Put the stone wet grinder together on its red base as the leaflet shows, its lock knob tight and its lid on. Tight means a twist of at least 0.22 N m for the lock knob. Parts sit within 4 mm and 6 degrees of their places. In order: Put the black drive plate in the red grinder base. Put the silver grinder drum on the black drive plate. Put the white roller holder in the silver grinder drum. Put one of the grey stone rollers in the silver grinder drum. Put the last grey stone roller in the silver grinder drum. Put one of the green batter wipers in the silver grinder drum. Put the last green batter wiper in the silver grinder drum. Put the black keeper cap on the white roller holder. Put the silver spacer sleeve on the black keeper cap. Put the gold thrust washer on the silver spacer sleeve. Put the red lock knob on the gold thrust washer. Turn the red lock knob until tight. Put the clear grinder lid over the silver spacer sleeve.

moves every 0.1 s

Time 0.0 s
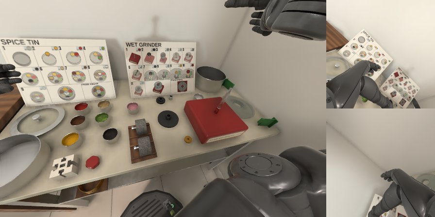C546 R554501355464512593593505535096t515488623i521606624m504606625r487607622l472604602e612506264 L416537304574516565567487427096t515512623i521394624m504394625r487393622l472396602e381593214 E467539

R499499500
R500497499 L500496499
R501490498e504496504 L500490498e501490497
R501482497501500500500e506488507 L500481498501500500500e502480494
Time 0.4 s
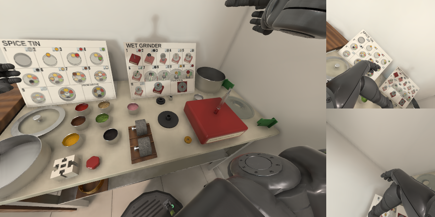C546 R553501356464512592593505536096t515488623i521606624m504606625r487607622l472604602e612508265 L416537305574516565567487427096t515512623i521394624m504394625r487393622l472396602e381594215 E467539

R501474497e506480508 L501474498e504473493
R501471498e503475506 L501471499e503470497
R500471499e502474505 L500471499e503471498
R499475500e502475504 L499475500e504474496
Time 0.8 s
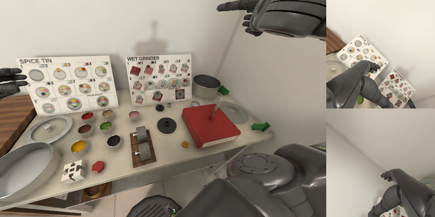C544 R550500360464512593593505536096t515488623i521606624m504606625r487607622l472604602e611508272 L413536309574515565567488427096t515512623i521394624m504394625r487393622l472396602e379592218 E467539

R498478501e502475504 L499479500e505476495
R499477501e502475503 L499478501e504476496
R499478501e501476503 L499479501e504477496
R499478501e501476503 L499479501e504477496
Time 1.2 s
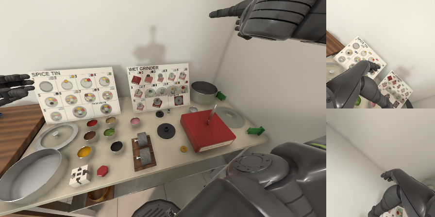C542 R547502365464512592593505536096t515488623i521606624m504606625r487607622l472604602e608510278 L410537313574515565567488427096t515512623i521394624m504394625r487393622l472396602e378593220 E467539

R498479501e501476504 L498480501e504477496
R498479501e501476504 L498479501e504477497
R498482501499500500500e501478505 L499483501499500500500e504479495
R498488502e502483505 L499489501e504485495
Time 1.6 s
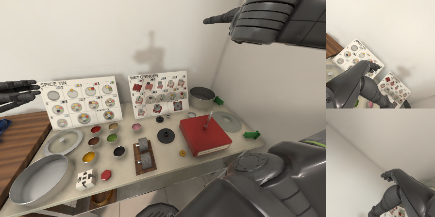C541 R545503368464512592593505536096t515488623i521606624m504606625r487607622l472604602e607509282 L408539316574516565567488427096t515512623i521394624m504394625r487393622l472396602e378593221 E467539

hold
hold
hold
hold
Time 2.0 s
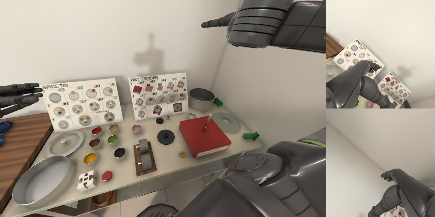C540 R544505369464513592593505536096t515488623i521606624m504606625r487607622l472604602e607509284 L408541317574516565567487427096t515512623i521394624m504394625r487393622l472396602e378594221 E467539

hold
hold
B500500493
B500500479
B500500462
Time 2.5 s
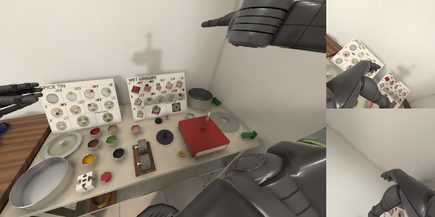C540 R544505369464513592593505536096t515488623i521606624m504606625r487607622l472604602e607509284 L408541317574516565567488427096t515512623i521394624m504394625r487393622l472396602e378594221 E467539

B500500448
B500500437
B500500433
B500500433
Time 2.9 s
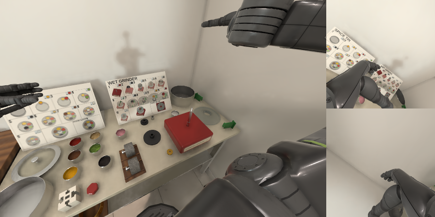C540 R544505369464513592593505536096t515488623i521606624m504606625r487607622l472604602e608509281 L408541317574516565567488427096t515512623i521394624m504394625r487393622l472396602e378594224 E467539

B500500440
B500500451
B500500465
L498500500 B500500482
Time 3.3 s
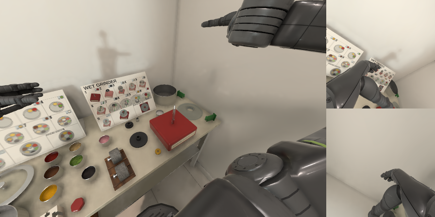C540 R544505369464513592593505536096t515488623i521606624m504606625r487607622l472604602e606509284 L408541317574516565567488427096t515512623i521394624m504394625r487393622l472396602e378594221 E467539

hold
hold
hold
hold
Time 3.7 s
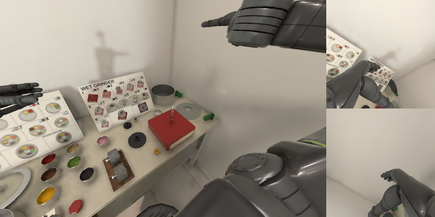C540 R544505369464513592593505536096t515488623i521606624m504606625r487607622l472604602e607509284 L407541317574516565567488427096t515512623i521394624m504394625r487393622l472396602e378594221 E467539

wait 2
R499502501499499501500
R498506503497498504500
R496512505495496509500e504507502
R494518506492494513500e505509503
